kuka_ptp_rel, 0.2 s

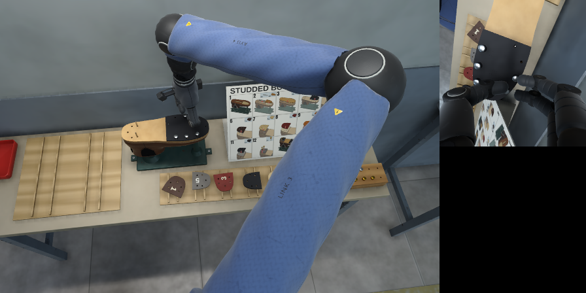R joints 109 43 -120 101 -71 10 131, 784 -304 999, 0 0 -100, 96 26 0, 12, tips 0 -19 159, 15 17 160, -15 14 159. Torso joints 758. Base. Camera 197 -319 1898, 45 -7 -89, -12 -99 2

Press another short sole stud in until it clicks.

PTP_REL {A1 0.05, A2 0.86, A3 0.00, A4 0.97, A5 -0.11, A6 -0.42, A7 0.07}
GRIP(14.3)
SET_middle({middle_x 0.0, middle_y 1.1, middle_z 0.2})
